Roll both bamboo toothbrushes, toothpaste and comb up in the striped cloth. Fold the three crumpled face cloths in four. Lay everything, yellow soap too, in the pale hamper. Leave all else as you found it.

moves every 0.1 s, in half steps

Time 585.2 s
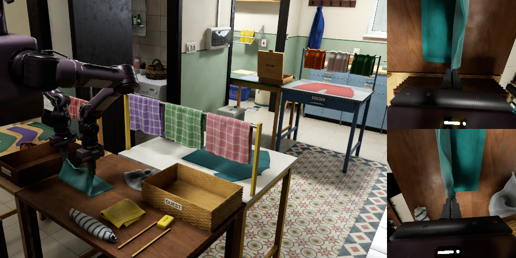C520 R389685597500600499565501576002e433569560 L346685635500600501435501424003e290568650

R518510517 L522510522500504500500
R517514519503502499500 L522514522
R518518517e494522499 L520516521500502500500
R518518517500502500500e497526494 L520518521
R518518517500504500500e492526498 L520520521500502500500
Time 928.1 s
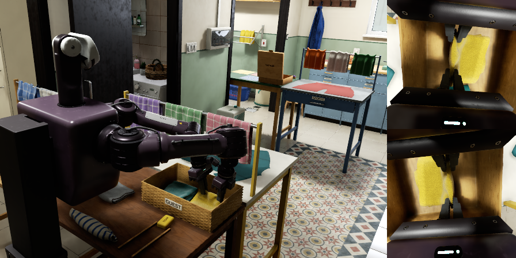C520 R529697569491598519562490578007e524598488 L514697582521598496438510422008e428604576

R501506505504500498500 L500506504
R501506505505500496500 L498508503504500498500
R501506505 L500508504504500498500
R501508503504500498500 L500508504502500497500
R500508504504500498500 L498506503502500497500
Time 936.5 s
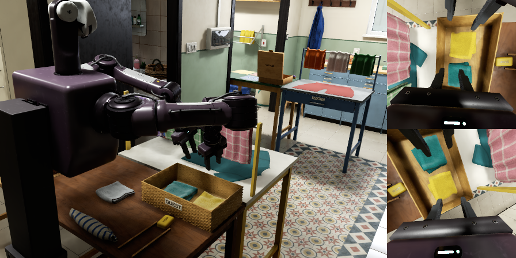C520 R520656566510594534578472556045e526569472 L498654587533594510441529425035e406565599

R451508469498528508504e499500506 L433500503495500504500e456492528
R450506471496528507500 L431500504494500503500e452494527
R449504473497528505503 L429500503493500505503
R449504473497528505500 L429500503494500506500
R452504472498528508503 L432498502494500506500
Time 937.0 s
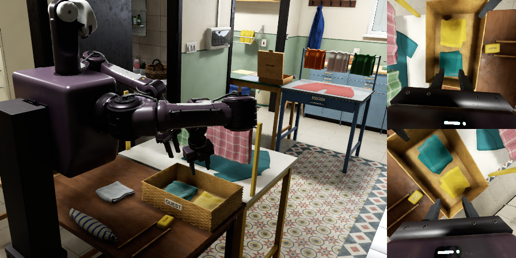C520 R507658558512595528592478534052e526570474 L480654588529596504440522423035e392563607

R453506470498528508500 L434500501494500506500
R451506469496528507500 L434500501495500504500
R455512474496528507500 L431502499495500504500
R462520482499526506504 L429504495495500504500
R466526487499524506500 L429506491495500504503
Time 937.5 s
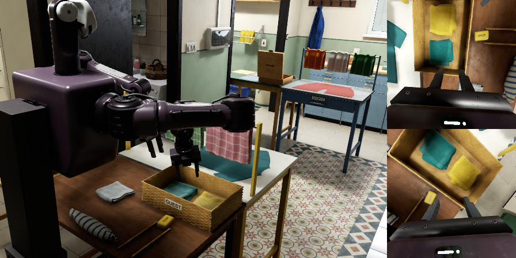C520 R494662550513597522599486506059e526573478 L460655588524597499439515422038e377563611

R468528488497522505500e496510530 L431508488495500504500e449500508
R468528488497522505500 L433508489495500504500e450500506
R468528488499522506504 L433506489495500504500e446506506
R469528486499522506500 L430508489495500504500e446504501
R469528486497524505500 L430508489495500504500
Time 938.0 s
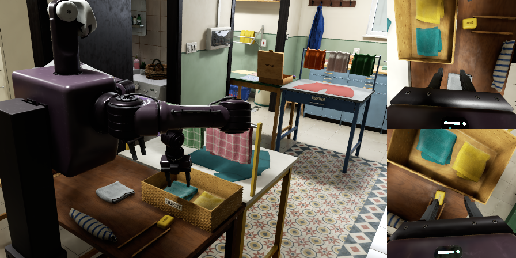C520 R485670547512598517598491485063e524577485 L441657585521598495438509422041e361564613

R468526488497524505500 L433506489495500504500
R468528488500522504504 L433506489495500504500
R469528486500522504500 L433508489495500504503
R470528485497522505500 L430508489495500504500
R470528485497524505500 L430508489495500504500
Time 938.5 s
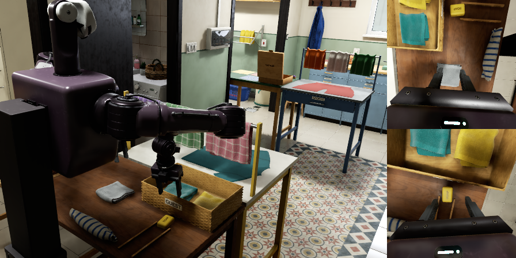C520 R477678544511599513593495463067e522584491 L422660583517598491438503421041e344567610

R469528486499524506500 L433506489495500504500
R477520491500516504500 L450504490
hold
R499500497 L498500496499500502500
hold
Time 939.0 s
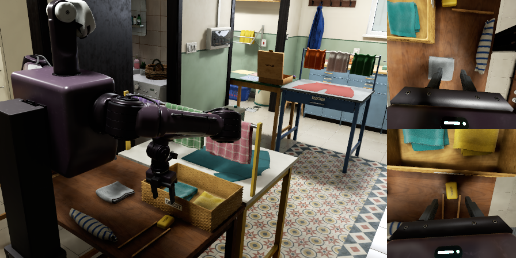C520 R472682542509599511588497452067e521588493 L412661581516598488438500421044e334569607

hold
hold
hold
hold
hold
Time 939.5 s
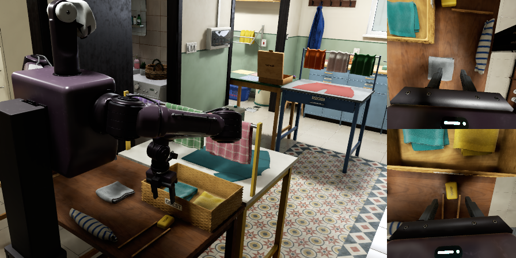C520 R472682542509599511588497452067e521588493 L412661581515598488438500421044e334569607

R504498498 L503498499
R504500498 L504500498
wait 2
R499498497
hold
R501500498
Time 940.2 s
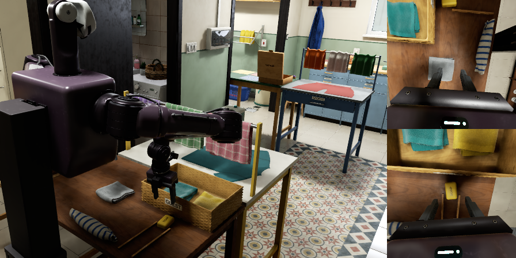C520 R472682542509599511588497452067e521587493 L412661581515598488438500421044e335569608

R501506498
R499510497
R498510499
R500510500
R500510500e498500503
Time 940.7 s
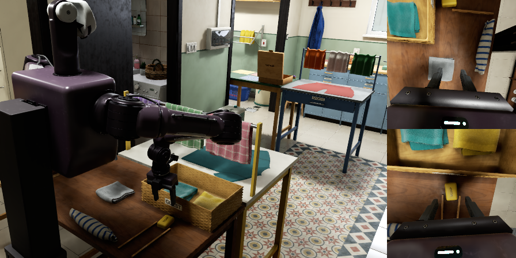C520 R473685543509599511588497452067e521589493 L412661581515598488438500421044e335569608

R498510499e497500505
R499510497e498502503
R499510497
R500510500
R500510500
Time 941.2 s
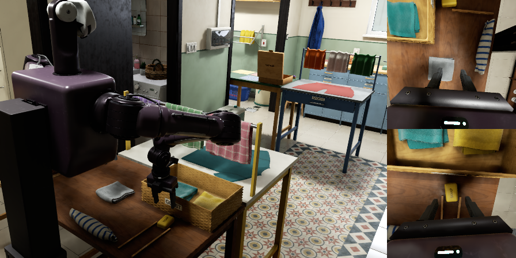C520 R473688543509599511588497452067e520590494 L412661581515598488438500421044e335569608

R501510498
R499510497
R499510497
R500510500
R500510500
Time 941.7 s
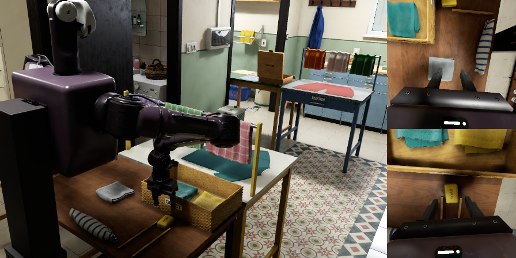C520 R473691543509599511588497452067e520591494 L412661581515598488438500421044e335569608

R501510498
R501510498
R499510497
R498510499
R500510500500502500497
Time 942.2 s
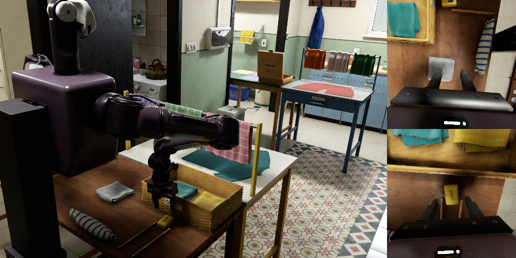C520 R473694543509599511588497452067e519593494 L412661581515598488438500421044e335569608

R500510500
R498510499
R499510497
R501510498
R501510498
